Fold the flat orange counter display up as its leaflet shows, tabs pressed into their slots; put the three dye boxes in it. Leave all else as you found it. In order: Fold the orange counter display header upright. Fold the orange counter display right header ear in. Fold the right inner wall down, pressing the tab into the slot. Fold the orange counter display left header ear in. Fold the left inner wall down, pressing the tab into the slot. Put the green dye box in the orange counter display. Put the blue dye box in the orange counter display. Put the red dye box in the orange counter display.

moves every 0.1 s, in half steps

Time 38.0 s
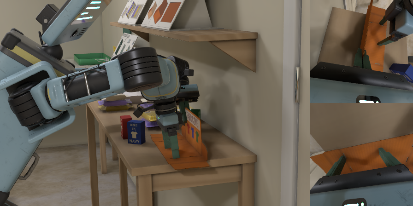C511 R510616624511599502480501598100e491540550 L524600658512577437402500481002e460573741

R494474505506502501460 L503506500501502502500
R502458489515502497460 L501506502503500500500
R513460466521502495460
R522468442525502494460e454522402 L500506500503500500500
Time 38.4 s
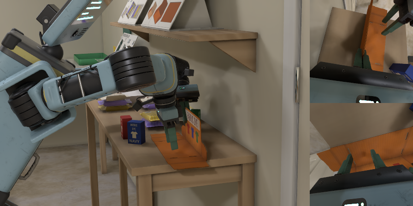C511 R511608620513598513482490598047e486538542 L524600658512577437402500482002e460573741

R531474426525502494468e443534393
R535480418525502494500e435544396
R539484420523502494500
R541490434520500493500
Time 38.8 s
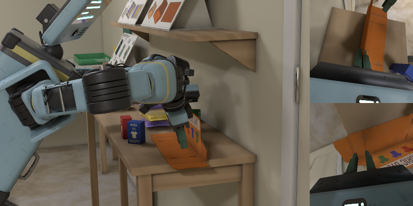C511 R519604603518593530482473595022e473547520 L524600658512577437402500482002e460572741

R545494453515500497500
R562496477509502499500
R580498499
R575502512
